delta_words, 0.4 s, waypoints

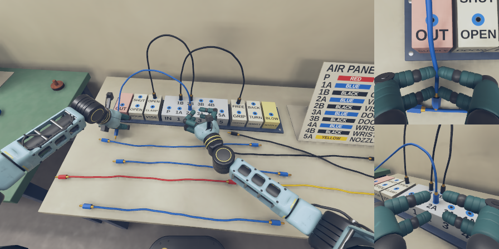R 34 535 442, -34 8 94, 94 -4 35, 15, tips 19 -16 109, 19 16 109, -19 16 109, -19 -16 109. L -276 611 440, 5 91 42, 99 0 -11, 1, tips 19 8 109, 19 -8 109, -19 -9 109, -19 9 109. Base. Head 0 54. Camera 644, 0 81 58, 100 0 0

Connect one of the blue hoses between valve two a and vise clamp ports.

R right 0 tipaway 0 open 1t500500500i500500500m500500500r500500500 L up 19 away 1 close 1t500484484i500523475m500523474r500477474 B500500500
